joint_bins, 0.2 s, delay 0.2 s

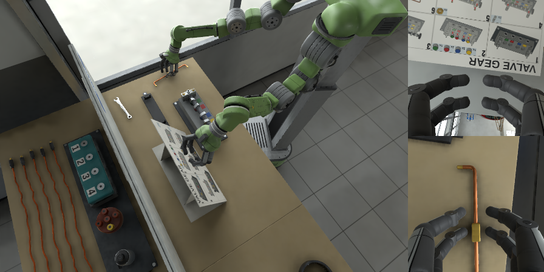R joints 3 23 42 16 39 -74 65, 699 -165 23, 35 25 -90, 60 -80 0, 30, tips 18 -23 147, 18 23 147, -18 22 146, -18 -22 146. L joints 36 -2 83 47 39 -104 -59, 584 520 328, 60 28 -75, -50 86 -7, 17, tips 19 17 131, 18 -17 131, -18 -16 130, -18 17 131. Torso joints 737. Base. Camera 580 842 1119, -6 -46 -89, -100 7 3

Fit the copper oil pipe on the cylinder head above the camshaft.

128 128 128 128 128 128 128 33 128 130 128 128 126 128 128 126 128 128 129 128 128 128 128 128 128 128 128 36 128 128 128 128 128 128 128 128 128 128 128 128 128 128 128 128
